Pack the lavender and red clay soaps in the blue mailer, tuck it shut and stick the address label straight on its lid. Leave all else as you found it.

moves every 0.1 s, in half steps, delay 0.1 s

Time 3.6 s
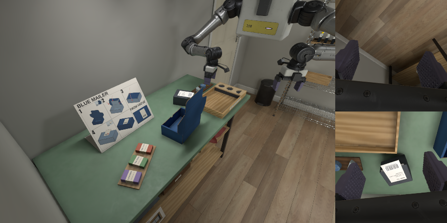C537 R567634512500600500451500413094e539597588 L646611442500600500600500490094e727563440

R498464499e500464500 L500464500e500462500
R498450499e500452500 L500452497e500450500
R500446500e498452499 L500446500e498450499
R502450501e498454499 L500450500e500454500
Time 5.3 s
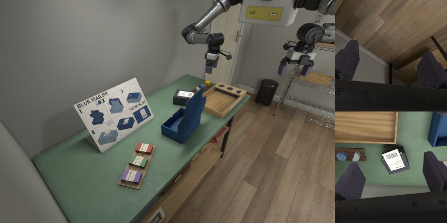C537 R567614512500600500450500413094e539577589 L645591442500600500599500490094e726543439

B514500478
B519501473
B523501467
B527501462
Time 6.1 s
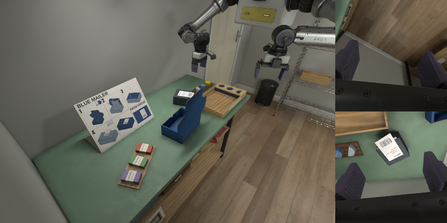C537 R546614517500600500436500424094e532577597 L610591433500600500596500472094e689543416

B548511439
B552514435
B555517432
B557522429
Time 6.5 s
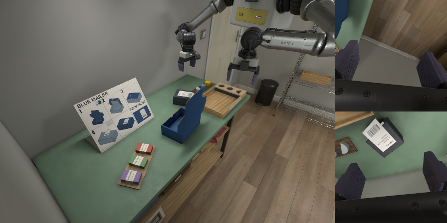C537 R526614520500600500423500436094e527577602 L575591427500600500590500456094e650543396

B559527426
B562531423
B563535422
B562540420
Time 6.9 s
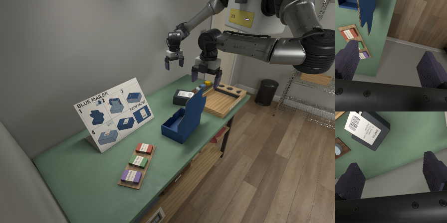C537 R506614524500600500411500454094e524577603 L533591423500600500578500438094e600543376

B561545420
B559549419
B557553418
B553556418
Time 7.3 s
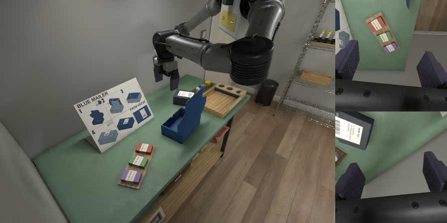C537 R488614527500600500403500476094e524577599 L491591422500600500561500421094e545543361

R500500500 B549559419
B545560420
B540561421
B535561422
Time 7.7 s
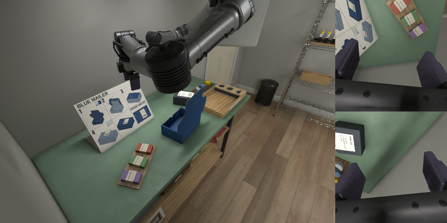C537 R476614527500600500400500499094e528577590 L454591424500600500541500409094e492543353

B530560425
B525558428
B520555431
B516553433
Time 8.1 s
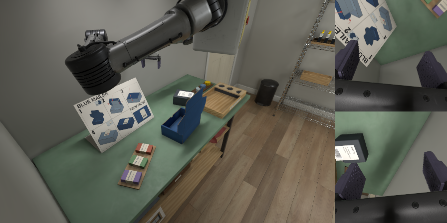C537 R470614527500600500402500521094e535577576 L426591431500600500520500402094e448543353

B512549437
B509545442
B507541446
B505538450
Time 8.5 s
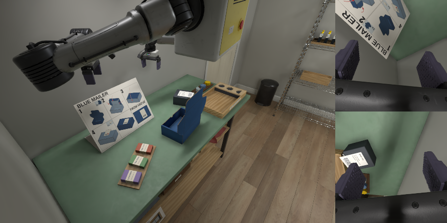C537 R471614525500600500408500539094e543577561 L410591439500600500501500400094e417543358

B502533454
B500528460
B500524465
B500520470
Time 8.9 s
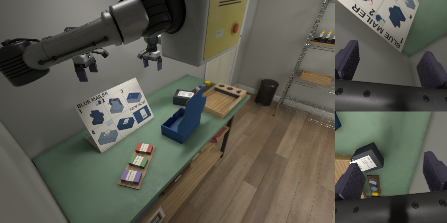C537 R474614523500600500414500551094e551577549 L402591446500600500488500401094e397543365

B499516475
B499512481
B500509487
B500505493
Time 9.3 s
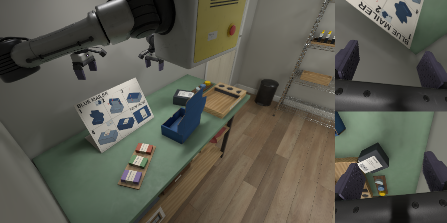C537 R476614522500600500418500558094e555577542 L399591451500600500480500402094e388543370

hold
hold
hold
hold
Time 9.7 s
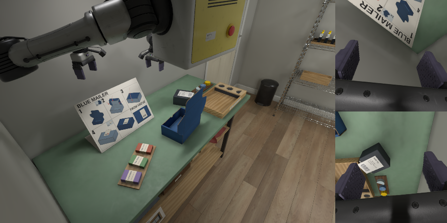C537 R477614522500600500419500559094e555577541 L398591452500600500479500402094e387543371

hold
R544508491 L529540481500500500482
R592516481 L556578462
R620522472 L574602450
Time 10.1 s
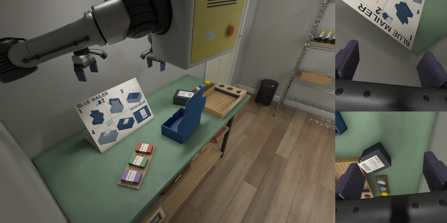C537 R482615521500600500419500559094e558578541 L402596449500600500479500402094e387544370

R611520475 L569596454
R608524475 L568594456
R611528475 L572596454
R607532477 L569596454500502500500
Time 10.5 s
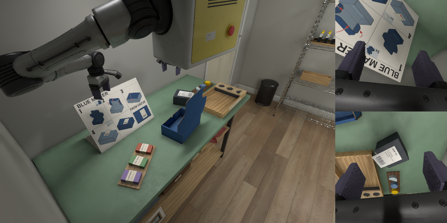C537 R506620515500600500419500559094e581576540 L417617440500600500479500402076e391551364

R605536479 L569596454
R604542477 L567596453
R604546477 L569596454
R599550477500498500500 L569594454
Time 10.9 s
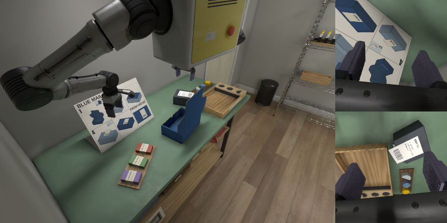C537 R528628511500600500419500559094e603569537 L431637430500600500478500402076e397561361

R595554479 L569594454
R597558480 L569596454
R593558479 L565592456
R575548483 L553574465
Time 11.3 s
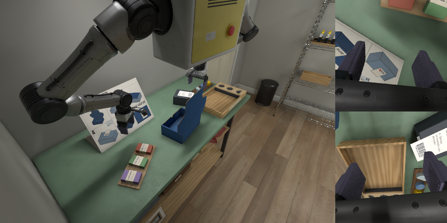C537 R549639507500600500419500558094e617560532 L446657421500600500478500402076e404572360

R551532488 L536550475
R525516496 L517524488
hold
hold
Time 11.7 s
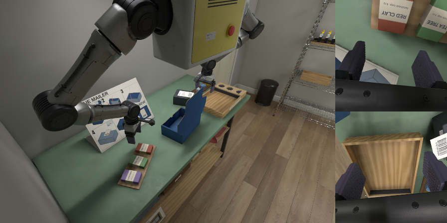C537 R558645504500600500419500558094e623556530 L453666416500600500478500402076e410579359

hold
hold
hold
R500500500 L529532494
L557566487
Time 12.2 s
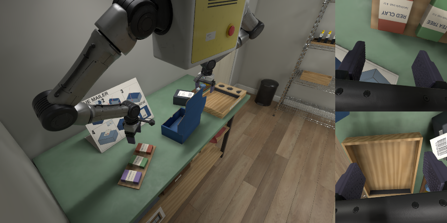C537 R558645504500600500419500558094e623556530 L453666416500600500478500402076e410579359

L565584486
L542578491
L518568496
L508554499500500500477
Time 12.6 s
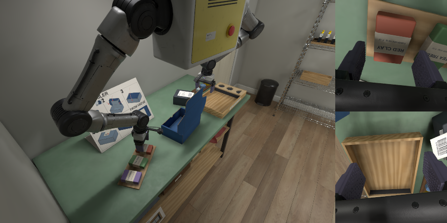C537 R558645505500600500419500558094e623556530 L463681414500600500478500402076e419589362

L502532501
hold
hold
L500500500
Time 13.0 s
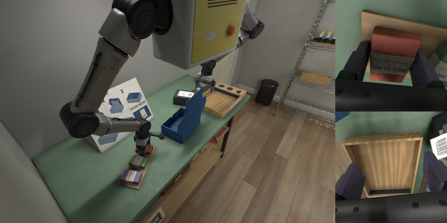C537 R558645504500600500419500558094e623556530 L464689414500600500478500402063e423592365

hold
hold
L500500500500500500496
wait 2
L507456508e483486500
L518416516500504500500
